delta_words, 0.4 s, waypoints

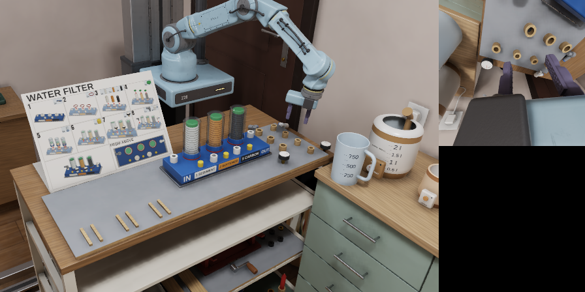R 325 639 1285, -9 100 1, -94 -9 32, 51. Base. Camera 1584, 3 51 86, 100 -5 0

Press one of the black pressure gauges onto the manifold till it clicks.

R left 42 down 64 near 89 tipnear 12 cw 20 tipleft 1 B500500500
